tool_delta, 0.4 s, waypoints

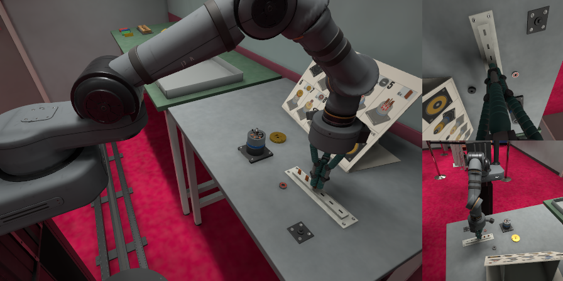R 263 496 458, 0 100 0, -57 0 -82, 4. Base. Camera 535, -3 60 80, 100 5 0

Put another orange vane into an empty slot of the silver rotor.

R475491444499500485496 B500500500
